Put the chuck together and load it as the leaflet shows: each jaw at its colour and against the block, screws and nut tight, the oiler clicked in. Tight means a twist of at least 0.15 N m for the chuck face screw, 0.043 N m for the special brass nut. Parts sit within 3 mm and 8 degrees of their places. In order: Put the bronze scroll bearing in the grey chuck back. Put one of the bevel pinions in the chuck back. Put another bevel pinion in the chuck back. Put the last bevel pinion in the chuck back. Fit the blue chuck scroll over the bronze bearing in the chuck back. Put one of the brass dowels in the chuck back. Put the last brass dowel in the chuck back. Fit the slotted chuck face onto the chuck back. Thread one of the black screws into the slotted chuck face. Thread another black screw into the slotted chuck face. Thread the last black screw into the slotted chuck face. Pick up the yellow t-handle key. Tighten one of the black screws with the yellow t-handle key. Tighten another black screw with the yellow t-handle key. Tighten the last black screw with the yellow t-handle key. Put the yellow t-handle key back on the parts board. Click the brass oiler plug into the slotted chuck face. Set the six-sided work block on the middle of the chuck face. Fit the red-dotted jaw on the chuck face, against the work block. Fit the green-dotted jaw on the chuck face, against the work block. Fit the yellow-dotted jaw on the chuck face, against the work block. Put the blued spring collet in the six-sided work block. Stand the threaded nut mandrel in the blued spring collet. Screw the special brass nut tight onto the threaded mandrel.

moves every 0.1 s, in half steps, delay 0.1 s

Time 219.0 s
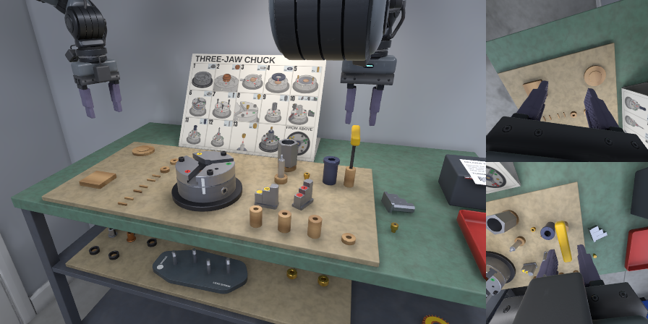C526 R557552409500600499595500469036e516496330 L405556451500600500569500573062e344460418

hold
R499500496500500500492e482500504
R510498467
R522498429
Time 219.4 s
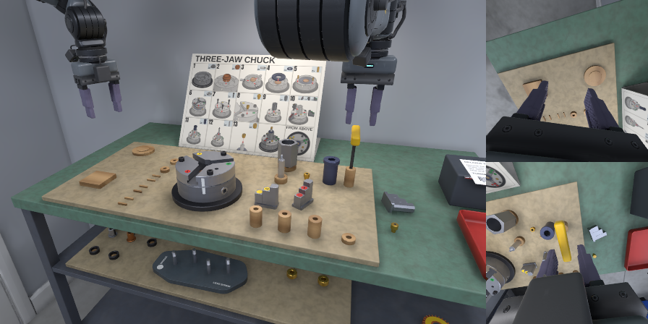C526 R558551407500600499595500469031e512496329 L405556451500600500569500573062e344460418

R526504406
R524512400502500499500
R521538410
R518568424
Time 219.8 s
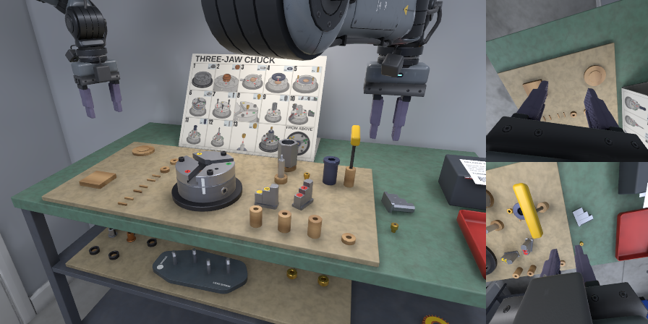C526 R563555386500600500595500469028e501494320 L405556451500600500569500573062e344460418

R515586440
R510592450
R509586459
R509572465502500499500
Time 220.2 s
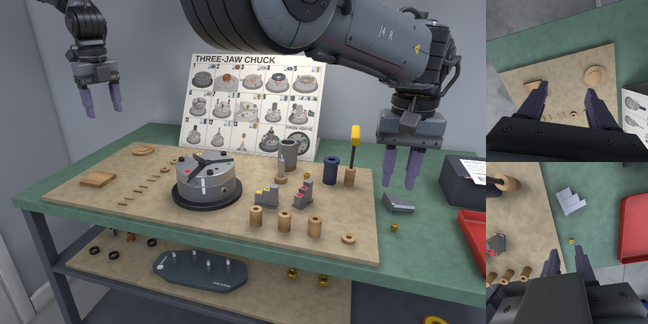C526 R565575374500600499595500469028e501493318 L405556451500600500569500573062e344460418

R505542479
R502514493
hold
hold
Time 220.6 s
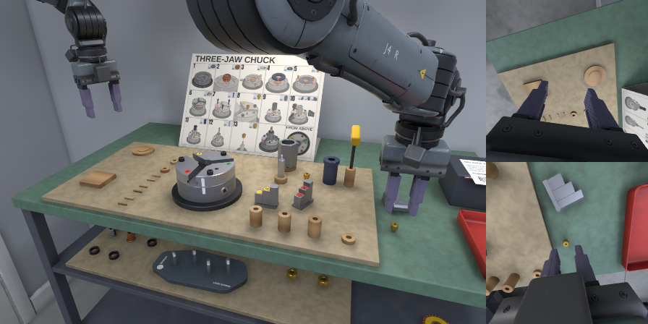C526 R566580371500600500595500469028e501493318 L405556451500600500569500573062e344460418

R496516501
R496530501
R499534503
R501532502
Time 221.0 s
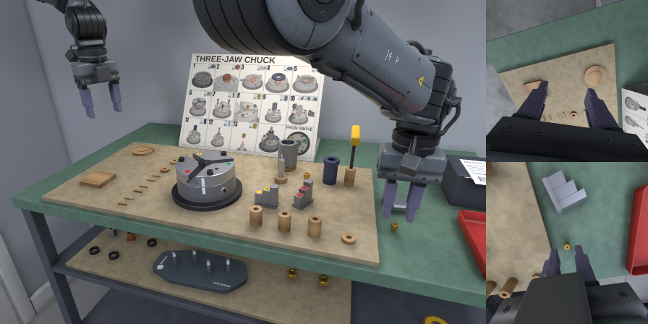C526 R566586372500600500595500469028e503494318 L405556451500600500569500573062e344460418

R500528500
R498520501
R500510500
hold
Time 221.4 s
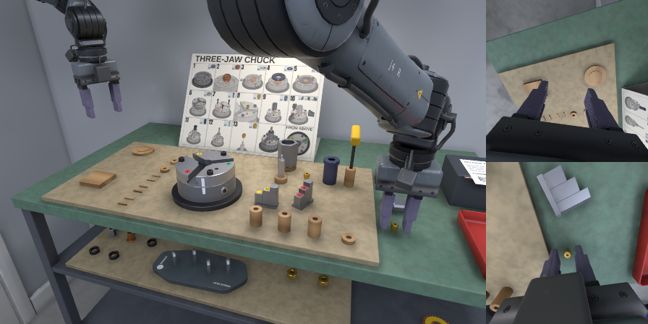C526 R566590372500600500595500469028e505494319 L405556451500600500569500573062e344460418

hold
R500500500500500500472
hold
hold
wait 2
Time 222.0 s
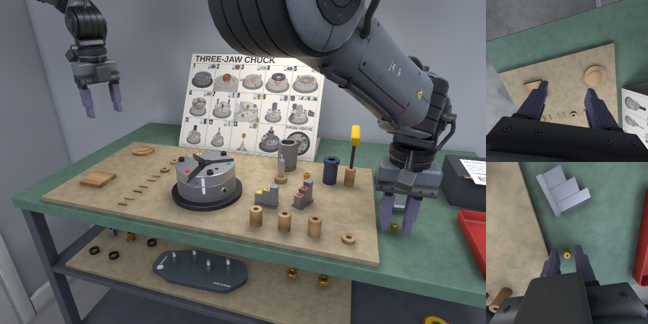C526 R566590372500600500595500469015e505494319 L405556451500600500569500573062e344460418

hold
hold
hold
R496480501
R489458504
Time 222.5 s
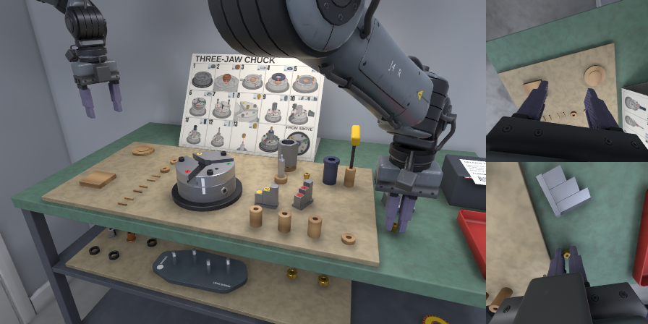C526 R566590372500600500595500469012e505494319 L405556451500600500569500573062e344460418

R465454514
R437460526
R416462534
R409460538
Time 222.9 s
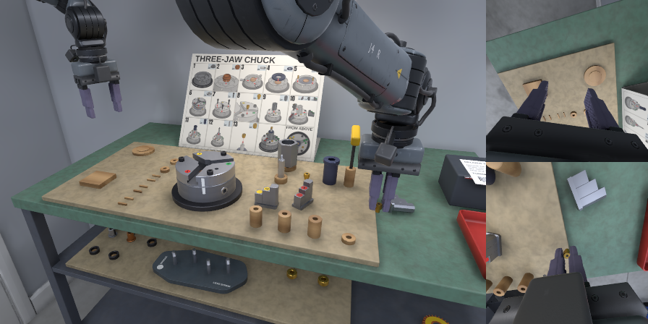C526 R556580376500600500595500469012e500492314 L405556451500600500569500573062e344460418

R405462538500502500500
R402468534
R398472529
R395474528
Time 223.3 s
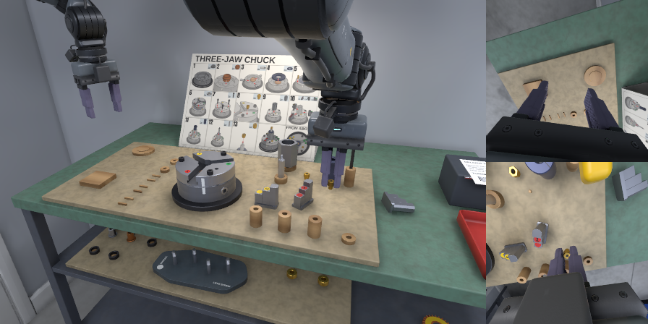C526 R534572384501600500595499468012e502489305 L405556451500600500569500573062e344460418

R395476528
R395480528
R394484529
R392488531
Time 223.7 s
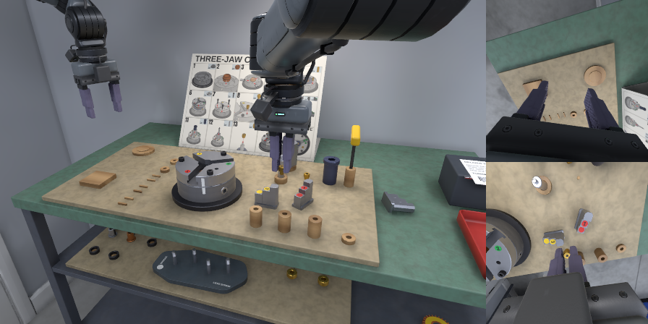C526 R508567390501600500595499468012e518490304 L405556451500600500569500573062e344460418

R395496533
R397502534
R409502530
R428502525
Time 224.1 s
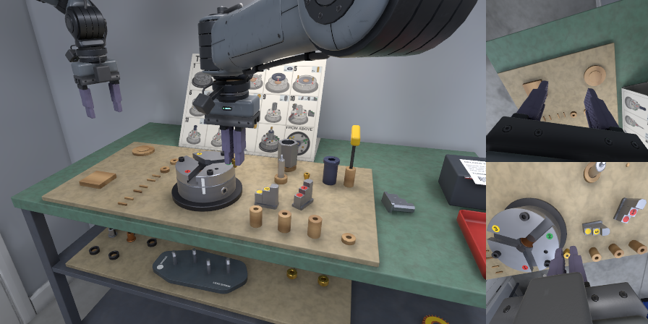C526 R488567397501600500595499468012e522494315 L405556451500600500569500573062e344460418

R460502514
hold
hold
hold
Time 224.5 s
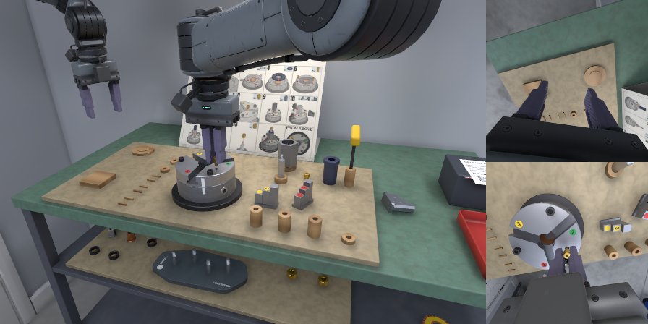C526 R481567399500600500595500468012e519495321 L405556451500600500569500573062e344460418

R498504501
R499510498
R499510498
R499508498
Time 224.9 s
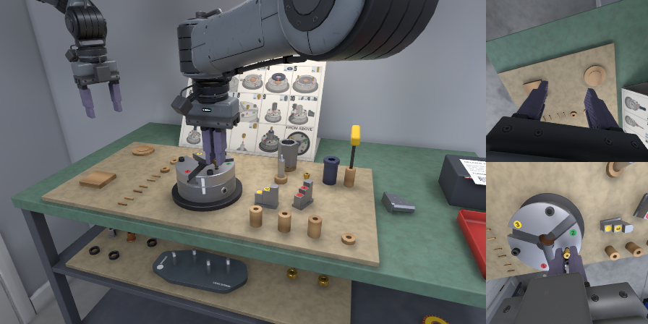C526 R481569399500600500595500468012e518495321 L405556451500600500569500573062e344460418

R500506500
R500506500
hold
hold
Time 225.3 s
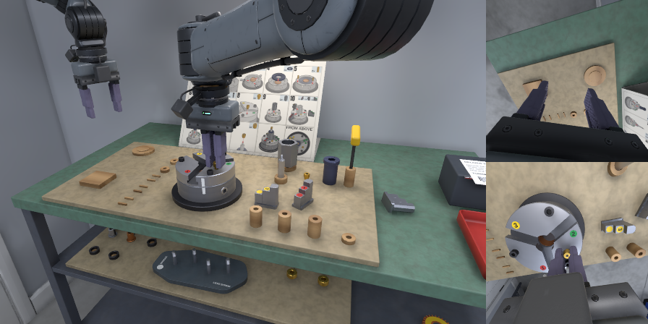C526 R481570399500600500595500468012e518495321 L405556451500600500569500573062e344460418

hold
R500506500
R500512500
R499514498
R499516498
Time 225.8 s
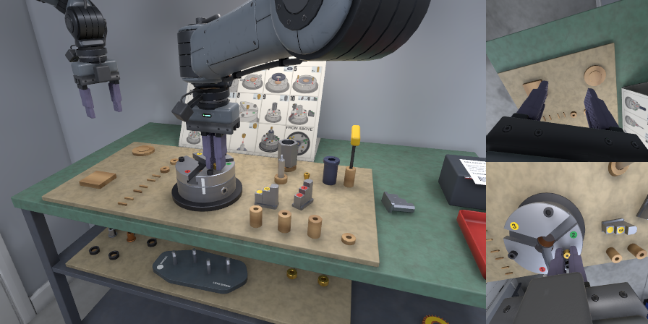C526 R481571399500600500595500468012e517495321 L405556451500600500569500573062e344460418

hold
hold
hold
R499504498
R499496498
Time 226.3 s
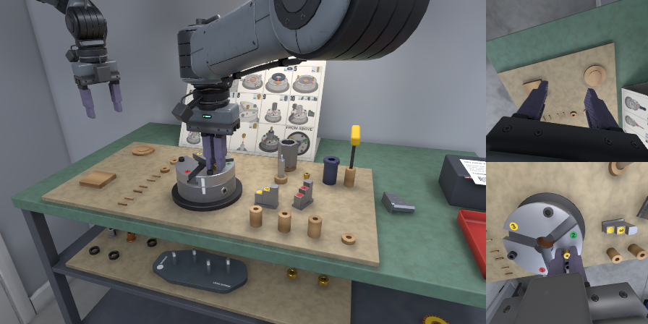C526 R481571399500600500595500468012e517495321 L405557451500600500569500573062e344460418

R499494498
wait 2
R500496500
R500498500
hold
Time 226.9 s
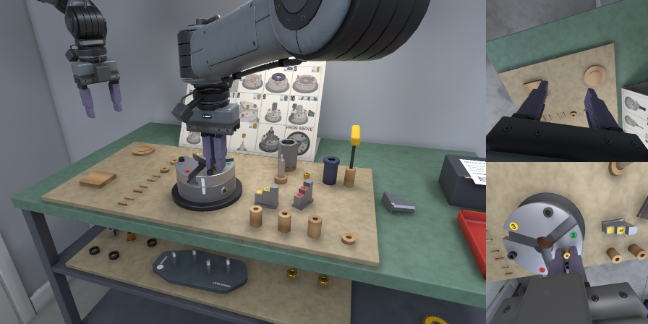C526 R481571399500600500595500468012e517495321 L405556451500600500569500573062e344460418

R500500500500500500510
hold
hold
hold
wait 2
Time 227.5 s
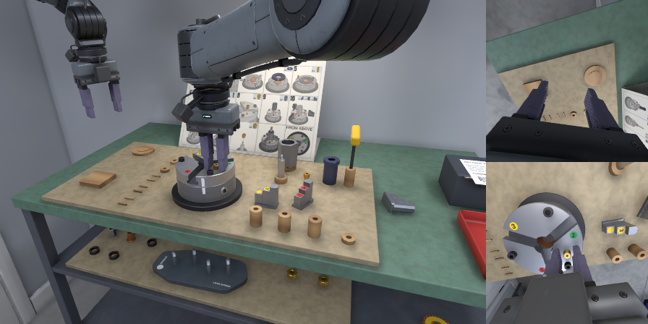C526 R481571399500600500595500468022e517495321 L405556451500600500569500573062e344460418

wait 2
R501478502
R506460506500500500540
R532468525
R554486547
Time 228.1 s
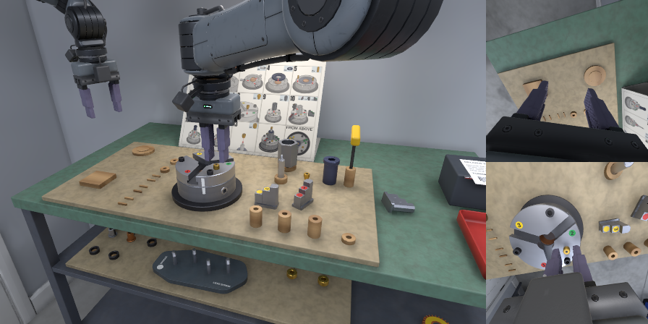C526 R484565401500600500595500468022e520495322 L405556451500600500569500573062e344460418

R571498562498498501500
R579506570
R585508572
R585508572502498499500
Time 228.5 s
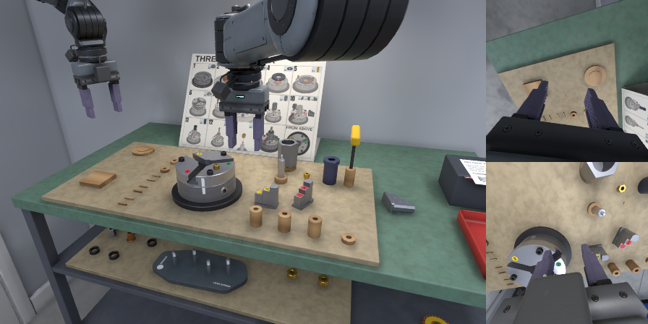C526 R501566416500600499595500469062e515496329 L405556451500600500569500573062e344460418

R585506572
R584506570
R576506567499498498500
R562506555
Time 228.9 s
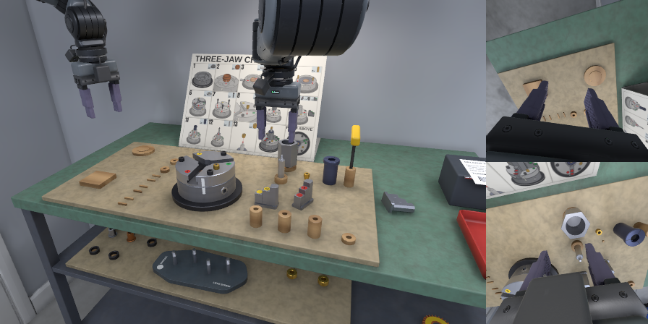C526 R517567430500600500595500470062e514496339 L405556451500600500569500573062e344460418

R534502530
R512500509
hold
R500500500
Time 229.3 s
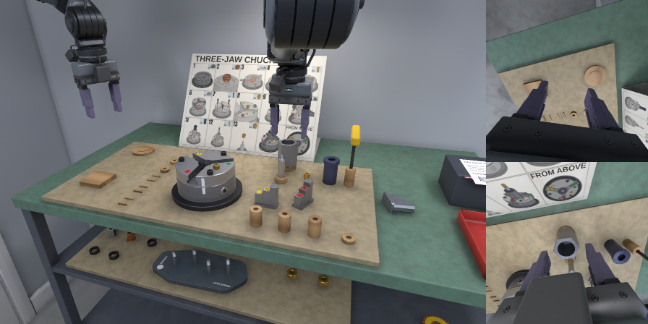C526 R524568435500600499596500471062e515495348 L405556451500600500569500573062e344460418

R498500501500504500500
R499504498500522500500
R499510498500544500500
R497514499500560500500
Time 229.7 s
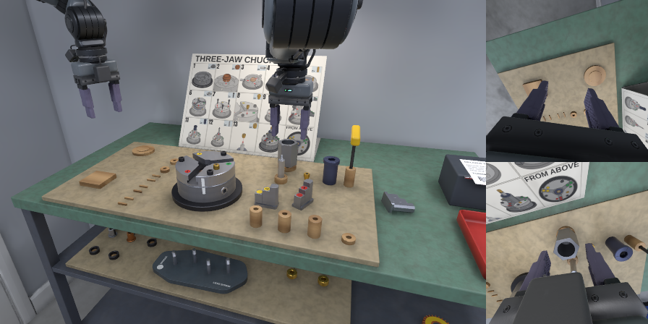C526 R524569435500600499589500455062e514495348 L405556451500600500569500573062e344460418

R496516501502564499500
R498526501502544499500
R499536498500518500500
R500532500500506500500
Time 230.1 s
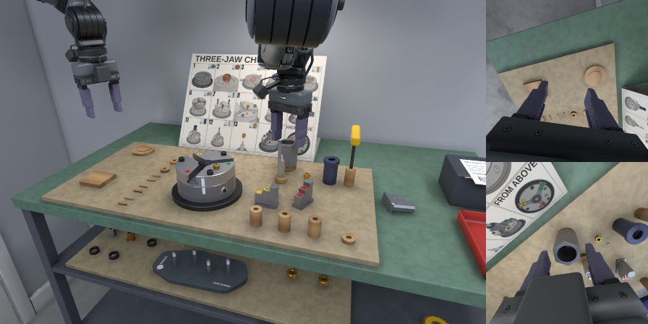C526 R523575435500600500569500428062e510495351 L405556451500600500569500573062e344460418

R500524500
R499514498
R498504501500498500460
R500500500500498500460
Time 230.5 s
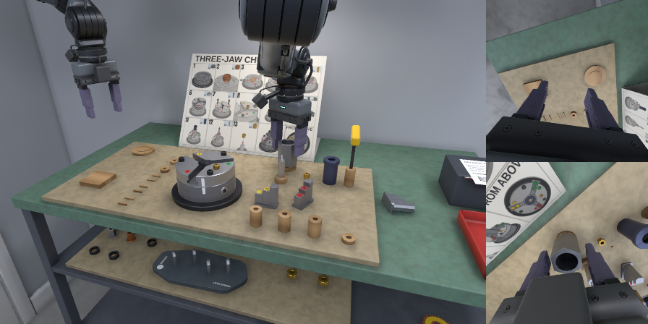C526 R523578435500600500569500427062e509494352 L405556451500600500569500573062e344460418

R500500500500500500460
hold
R500500500500500500460
R500500500500500500490
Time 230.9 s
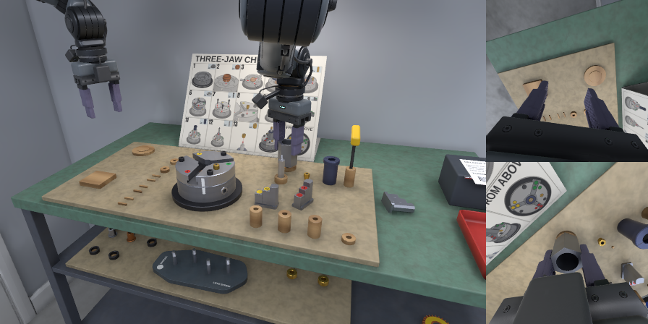C526 R523578435500600500569500428044e509494352 L405556451500600500569500573062e344460418

R500500500500500500490
R500500500500500500490
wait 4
R500480500
R500460500
R497448499500496500500
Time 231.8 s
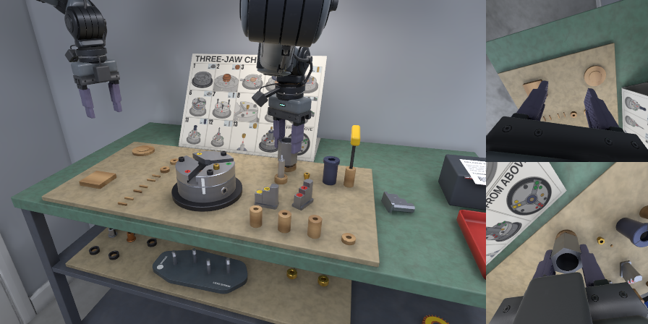C526 R523574435500600500569500428044e510495351 L405556451500600500569500573062e344460418

R490442495500490500500
R471436485500478500500
R453432474500464500500
R439432466500456500500
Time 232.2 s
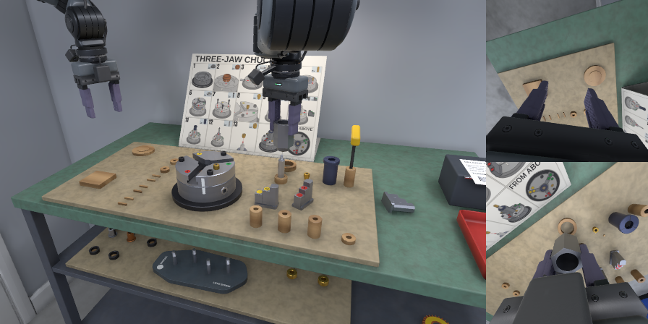C526 R517561431500600500580500440044e515496343 L405556451500600500569500573062e344460418

R434438462500454500500
R425454456500454500500
R418472453500452500500
R413490450498454501500
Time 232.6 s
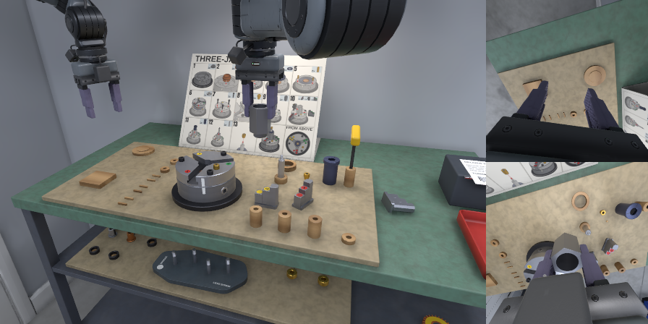C526 R503551423501600500595500468044e520496337 L405556451500600500569500573062e344460418

R413504450498454501500
R415516451501454502500
R418524454501456502500
R431526461500462500500
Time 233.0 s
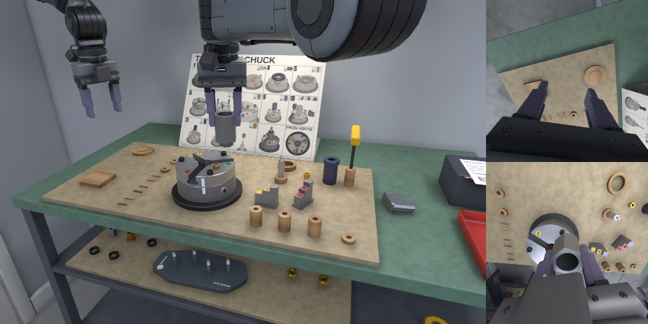C526 R484553412500600500600500502044e522496331 L405556451500600500569500573062e344460418

R447522470500470500500
R473512484500484500500
hold
R501498502
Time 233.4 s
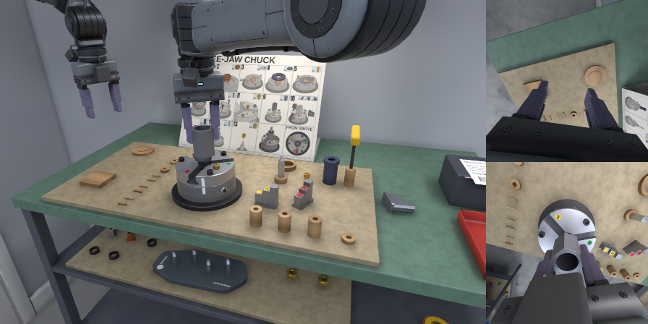C526 R474558406500600500598500521044e521496330 L404556451500600500569500573062e344460418

hold
hold
hold
R500502500500502500500
R502506499
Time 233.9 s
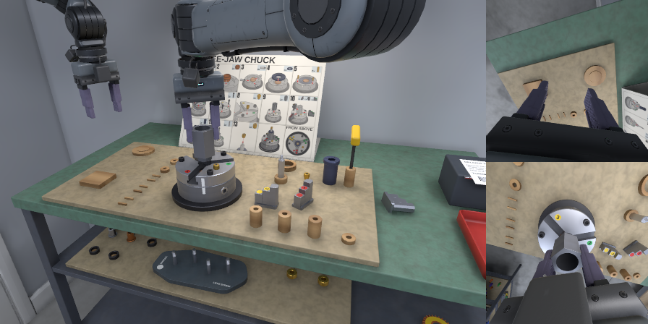C526 R474558406500600500598500520044e521496330 L405556451500600500569500573062e344460418

R502506499
R501504502
R501504502
R500504500
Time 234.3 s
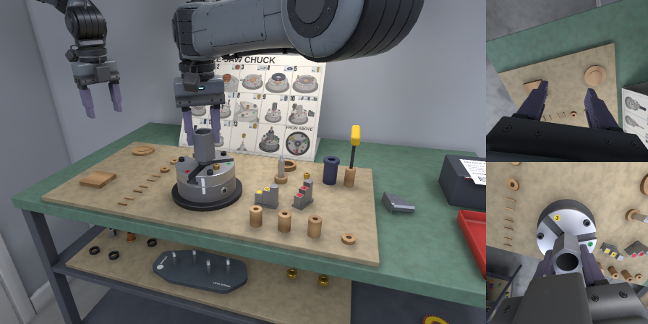C526 R474560406500600500598500520044e520496330 L404556451500600500569500573062e344460418

hold
hold
hold
R500506500
R500514500
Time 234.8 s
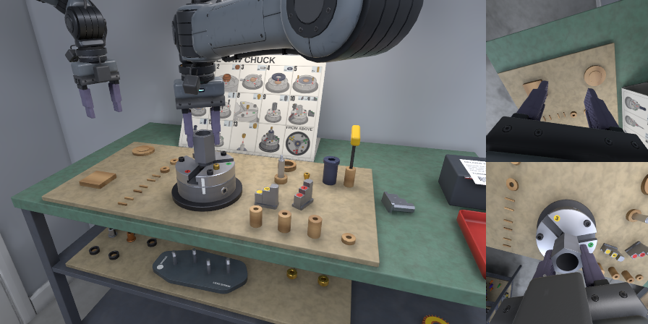C526 R474561406500600500598500520044e520496330 L405556451500600500569500573062e344460418

R500510500
R500504500500500500515
hold
hold
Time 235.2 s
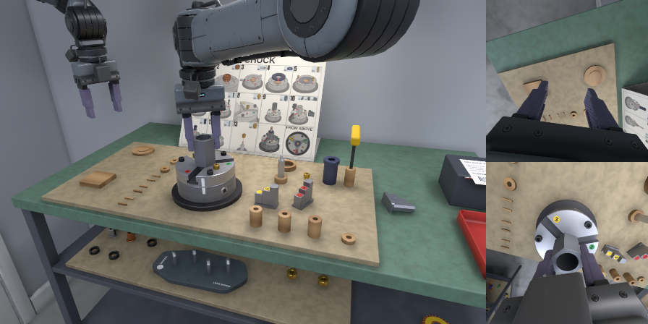C526 R474563406500600500598500520044e519496329 L405556451500600500569500573062e344460418

hold
hold
hold
hold
hold
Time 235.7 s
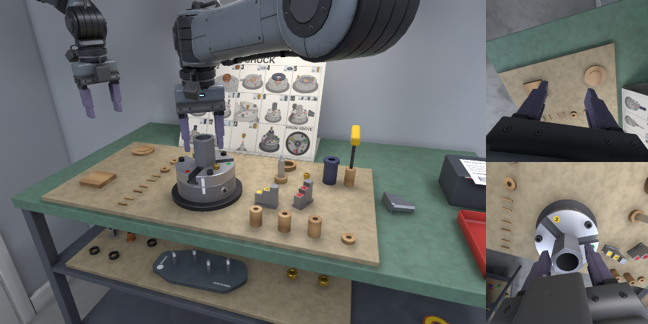C526 R474563406500600500598500520059e519496329 L405556451500600500569500573062e344460418

R500480500
R500462500
R504454501500502500500
R512456498500506500476
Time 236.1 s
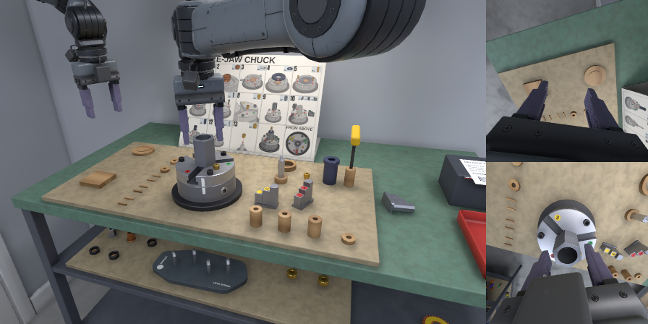C526 R475556406500600500598500519059e522496330 L405556451500600500569500573062e344460418

R535470490500516500500
R561486481498528501500
R581500472498538501500
R591510468500542500500
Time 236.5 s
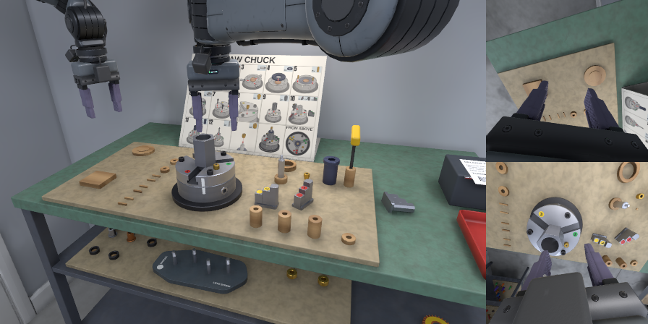C526 R487552402499600500600501499045e526495322 L405556451500600500569500573062e344460418

R592518468501542497500
R591524468499542498500
R586534472500544500500
R582546475500546500500
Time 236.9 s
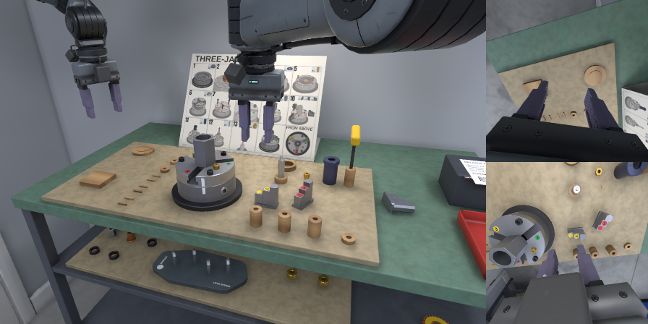C526 R507557396499600500594501467035e522492309 L405556451500600500569500573062e344460418

R577558479499546498500
R571566486501546497500
R557560488501540497500
R543548489500530500500
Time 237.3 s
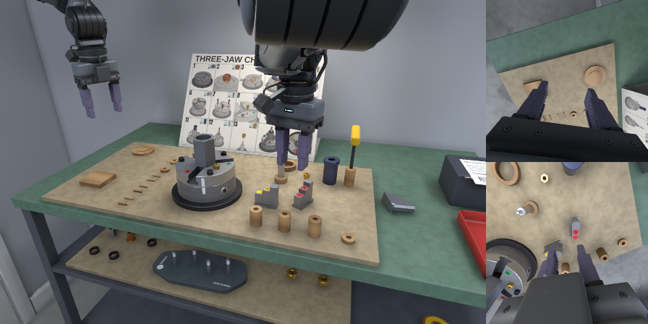C526 R521569392500600500580500440035e509491307 L405556451500600500569500573062e344460418

R524528496500516500500
hold
hold
hold
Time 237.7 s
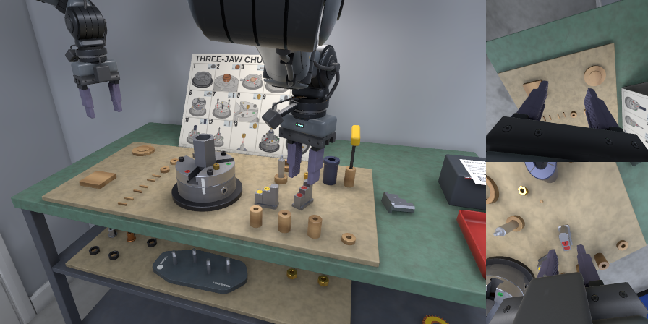C526 R525574391500600500573500432035e502491310 L405556451500600500569500573062e344460418

R498516501500502500500
R496534501
R494538502
R498534501
